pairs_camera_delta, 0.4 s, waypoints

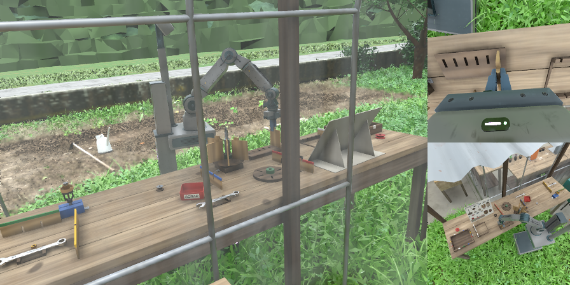R 376 -85 1980, 8 95 29, 87 -21 44, 7. Base. Camera 1464, -9 -95 -29

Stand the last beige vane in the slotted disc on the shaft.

position x=-21 y=-67 z=-34 rotation rx=-1.3 ry=-14.0 rz=-4.7 grip=-7 | base forward=+0 left=+0 turn_left=+0.0
